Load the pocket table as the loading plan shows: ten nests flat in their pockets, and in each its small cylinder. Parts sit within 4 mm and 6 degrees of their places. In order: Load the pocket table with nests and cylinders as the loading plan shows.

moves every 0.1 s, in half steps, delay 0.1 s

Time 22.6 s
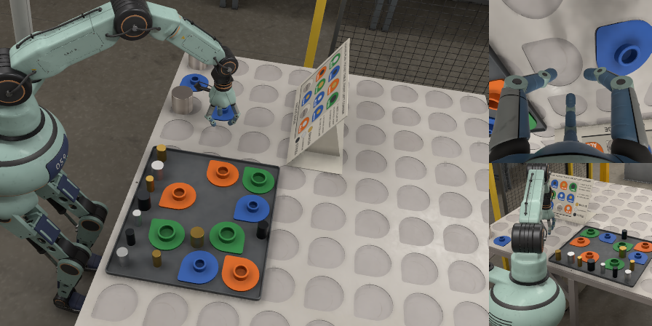C547 R502805577501600501575499566048t500468646i528516647m472517646e438686551

R489488378498488501500
R489488378498488501500
R490488376500490500500
R488488376500490500500
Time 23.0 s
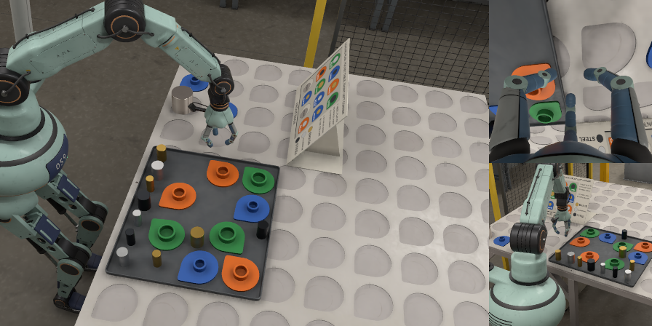C547 R500802550500600501569499572048t500468646i528516647m472517646e437679537

R489488378498490500500
R490488376498488501500
R488486374498488501500
R488488374498490500500
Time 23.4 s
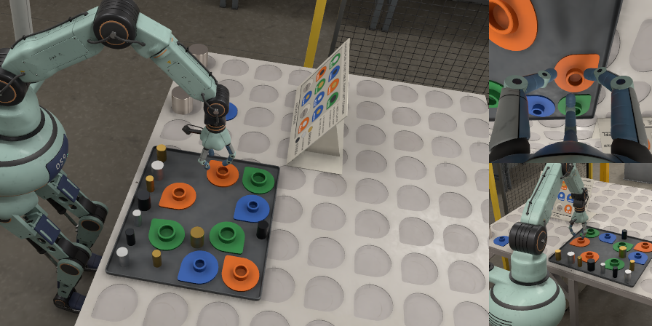C547 R498799522500600501563499578048t500468646i528516647m472517646e435676524

R488488376498490500500
R489488378498490500500
R489488378498488500500
R488490376500488502500
